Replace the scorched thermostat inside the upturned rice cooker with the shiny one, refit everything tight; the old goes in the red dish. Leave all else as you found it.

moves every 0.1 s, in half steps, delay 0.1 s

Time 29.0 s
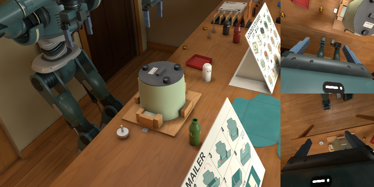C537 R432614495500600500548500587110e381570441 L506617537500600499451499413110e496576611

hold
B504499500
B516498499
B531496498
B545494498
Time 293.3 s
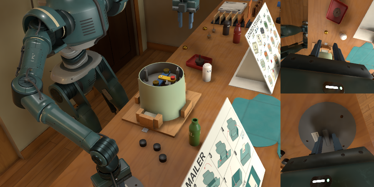C537 R466695371500600500418500442032e408612410 L543631546500600500586500449038e525582619

R500498500500500500468
R500500500
R500500500
hold
hold
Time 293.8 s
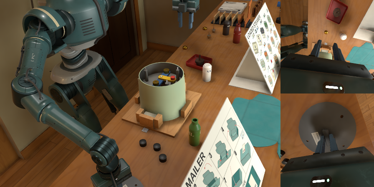C537 R467695371500600500418500442015e408612410 L543631546500600500586500449038e525582619

hold
R500494500
R501466503500492500500
R503430509500480500500
R511400529500464500500
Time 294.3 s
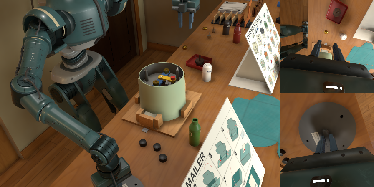C537 R467690371500600500421500439015e405609409 L543631546500600500586500449038e525582619

R520390549500452500500
R529392571500446500500
R535402585500446500500
R537414597499446502500
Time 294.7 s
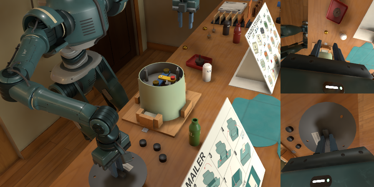C537 R471668383500600500446500416015e401601408 L543631546500600500586500449038e525582619

R541422604499446502500
R542432607502446501500e528472503
R545438612502446501500
R546444614502446501500
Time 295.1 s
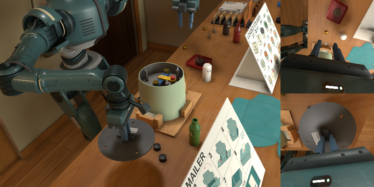C537 R479654401500600499477499403015e403597408 L543631546500600500586500449038e525582619

R547450619500446500500
R546456616500446500500
R547460619502446501500
R548466621502446501500
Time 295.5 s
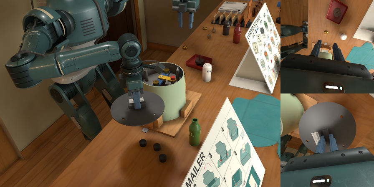C537 R490642429500600499522499402015e419592411 L543631546500600500586500449038e525582619

R550470622500446500500e583480530
R548478621500446500500e585482537
R549484624501446498500e590484547
R548498621502448501500e586492552
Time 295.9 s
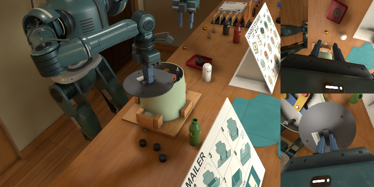C537 R500637455499600499559500419015e438589419 L543631546500600500586500449038e525582619

R546508614500450500500
R536524594500456500500
R525536563501468498500
R513536532503480499500
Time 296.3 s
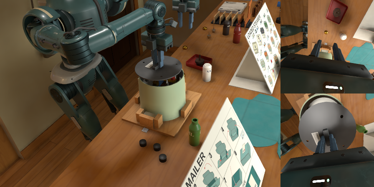C537 R509640477499600499583500444015e452590429 L543631546500600500586500449038e525582619

R505526510500488500500
R501512503500494500500
hold
hold
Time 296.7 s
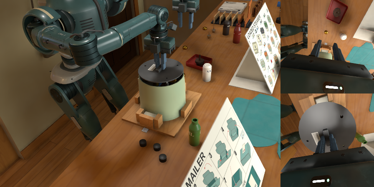C537 R510644480500600500587500451015e453592430 L543631546500600500586500449038e525582619

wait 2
R501500498
R501502498
R500506500
R500510500
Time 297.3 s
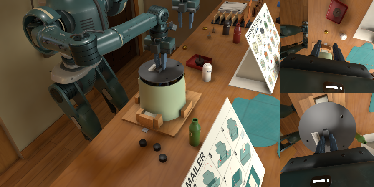C537 R510645480500600500587500450015e453592430 L543631546500600500586500449038e525582619

R500510500
R500510500
R498510499
R498512499
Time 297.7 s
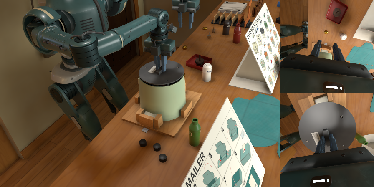C537 R510647480500600500587500450015e453593430 L543631546500600500586500449038e525582619

R500512500
R500510500
hold
hold
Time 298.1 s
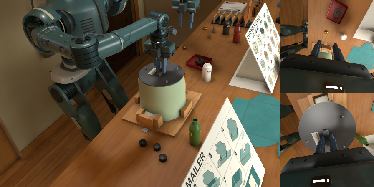C537 R510649480500600500587500450015e453594430 L543631546500600500586500449038e525582619

R500502500500500500523
hold
hold
hold
hold
